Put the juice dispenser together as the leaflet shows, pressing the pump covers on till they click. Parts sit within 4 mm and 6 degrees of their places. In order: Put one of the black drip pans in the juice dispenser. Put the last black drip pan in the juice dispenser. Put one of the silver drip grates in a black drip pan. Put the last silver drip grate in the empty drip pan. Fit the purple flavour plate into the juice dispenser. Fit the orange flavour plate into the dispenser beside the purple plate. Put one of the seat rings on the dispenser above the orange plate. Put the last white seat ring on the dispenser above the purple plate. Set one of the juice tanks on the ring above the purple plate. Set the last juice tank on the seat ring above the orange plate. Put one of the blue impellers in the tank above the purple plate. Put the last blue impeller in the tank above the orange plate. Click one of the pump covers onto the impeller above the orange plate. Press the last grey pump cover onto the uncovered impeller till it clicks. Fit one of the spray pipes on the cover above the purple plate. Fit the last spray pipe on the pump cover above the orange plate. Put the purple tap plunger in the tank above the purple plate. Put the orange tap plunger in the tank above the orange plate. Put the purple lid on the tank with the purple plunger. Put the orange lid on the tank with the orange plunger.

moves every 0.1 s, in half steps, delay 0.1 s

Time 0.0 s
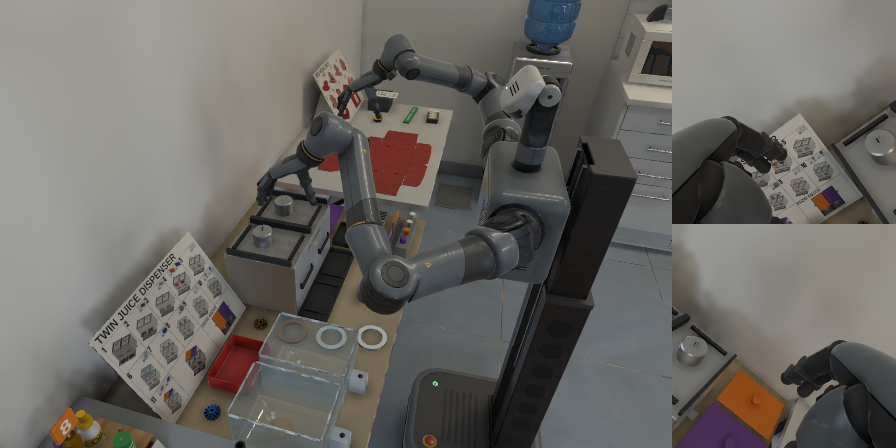C536 R517659611500600500403500523096t517487622i529606624m506607625r482607621e620647632 L472666503500600500597500477096t517513622i529394623m506393625r482393621e525660421

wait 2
Lr501511501
Lr504542495
Lr505563468
Lr504551450
Lr501523457
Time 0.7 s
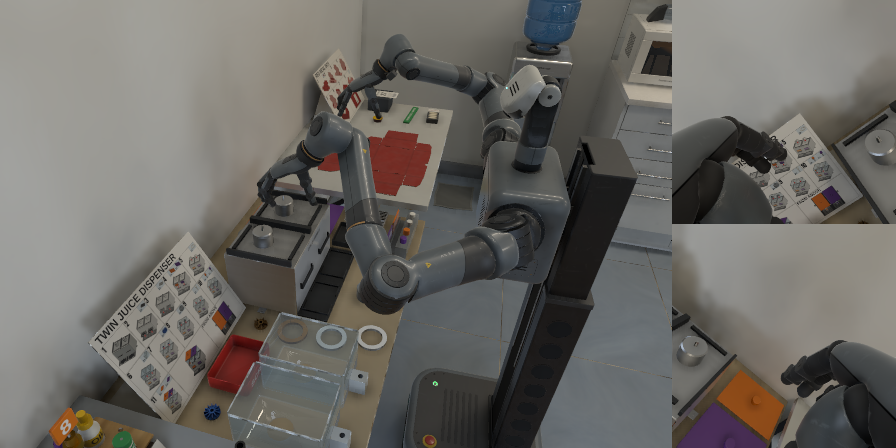C536 R517659611500600500403500523096t517487622i529606624m506607625r482607621e620647632 L472666503500600501597500477096t517513622i529394623m506393625r486437613e525660421

Lr500504479
Lr500501493
Lm500501500r500499495
R503510508500498500500 L505506503500508500500t500494502i499506501m500506500
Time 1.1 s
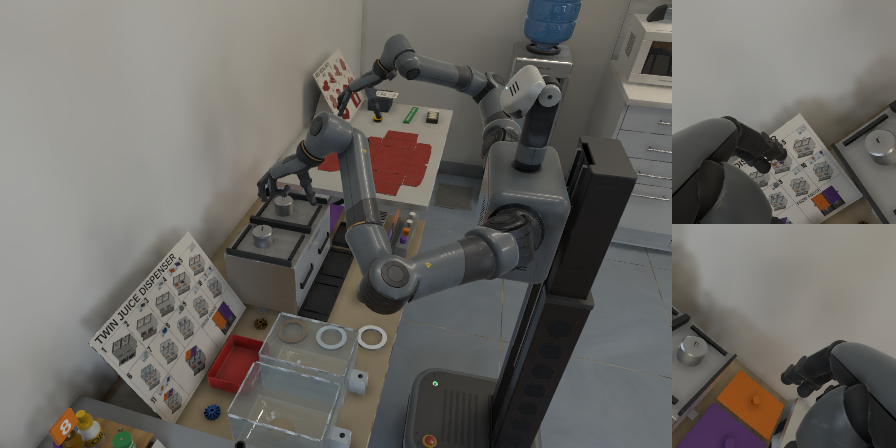C536 R517659611500600500403500523096t517487622i529606624m506607625r482607621e620647632 L472666503500600501597500477096t517513622i529394623m506393625r487461570e525660421

R507526519500496502500 L509514509498518502500t500489502i499511501m500512500r500499498
R517542532501494504500 L515526518496530503500t500488501i499512501m500512500
R531556546501492504500 L522536525494544503500t500488500i499512500m500512500
R545566556501490504500 L527546532495552505500t500490500i499512500m500512500
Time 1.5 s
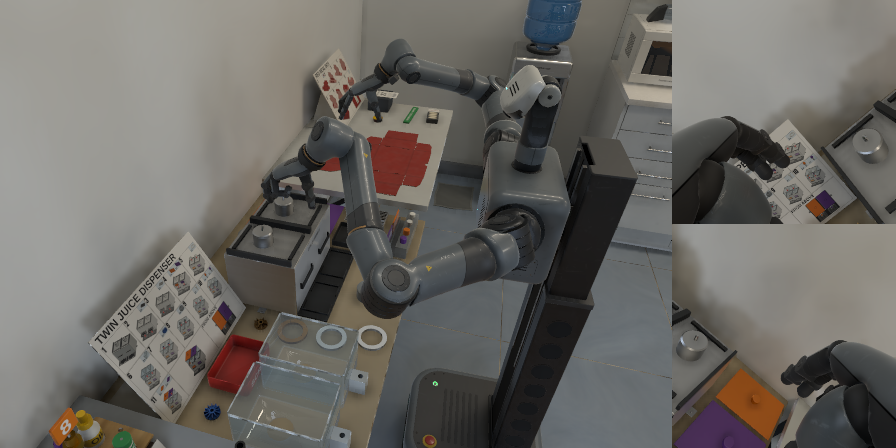C536 R519664615499600500402499520096t517487622i529606623m506607625r482607621e624653633 L473669505499600499594501465082t517503624i528405625m506404625r487460567e525662420

R555568559501488506500 L528552538497556507500t500488500i499511500m500512500
R561564556501488506500 L531558546497558507500t500487500i499511500m500512500
R559556546503488504500 L534562552497556507500t500489500i499512500m500512500
R549546533503488504500 L535568558499554506500t500490500i499511500m500511500
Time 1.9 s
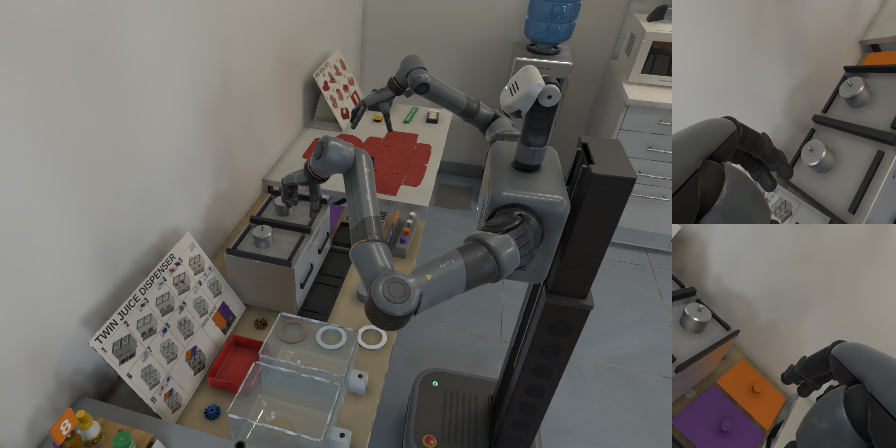C536 R530678627494600499401494512096t517487622i529606623m506607625r482607621e633680631 L479681513493600497571502429053t517489624i527419625m506419625r487460567e527669418

R536534523500492502500 L531574562499554506500t500491500i499506500m500505500
R520520513500496500500 L531576560499554506500t500497500i500503500m500504500
R507508505 L530576552501556508500t500497500
L533580548501556508500t500497499i500503499m500503499r500500499
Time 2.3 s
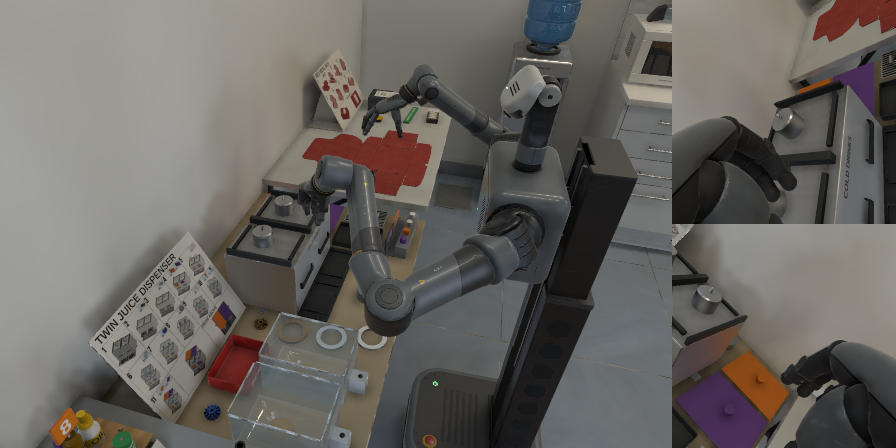C536 R539686633491600500401491506096t517487622i529606623m506607625r482607621e640691625 L488698528487599500530504405033t517478624i526430625m506429625r487460567e526679423

L534580550503550506500t501489497i500506498m500506498r500500497
L534578552503542506500t500499500i500499500m500499500r500501500e498530529
L534578554503536506500m500498501r500500501
L537578557503528504500i500497501
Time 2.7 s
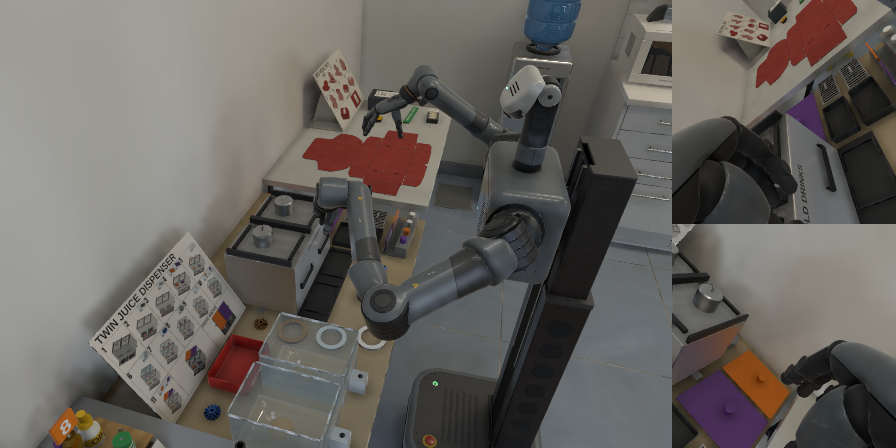C536 R539686633492600500401492506096t517487622i529606623m506607625r482607621e640691625 L495716540483598507494506400025t517473623i525432624m506432624r487460566e526686430

L535578558500520502500
L535574558500516502500
L535572561502514502500
L538572563502510502500
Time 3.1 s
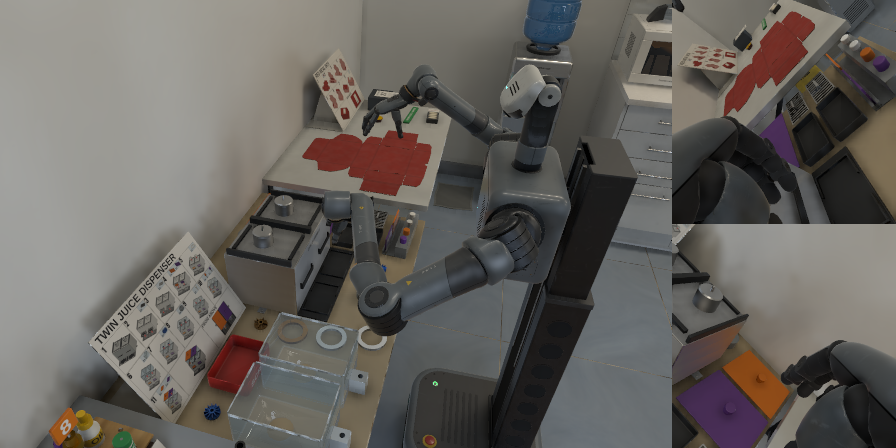C536 R539686633492600500401492506096t517487622i529606623m506607625r482607621e640691625 L502731551483598510480506402029t517476624i526430625m506430625r487460567e526692437

L538572563500506502500
L540568565500506502500
L540564567
L543560568502502500500
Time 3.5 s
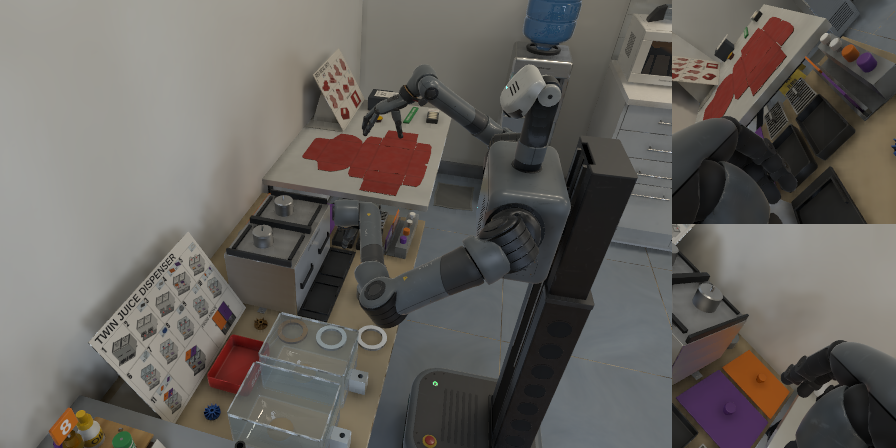C536 R539686633492600500401492506096t517487622i529606623m506607625r482607621e640691625 L511748568483598512473507404029t517476624i526430625m506430625r487460567e529702454

L545554572502502500500
L545546572
L544536566
L536524553
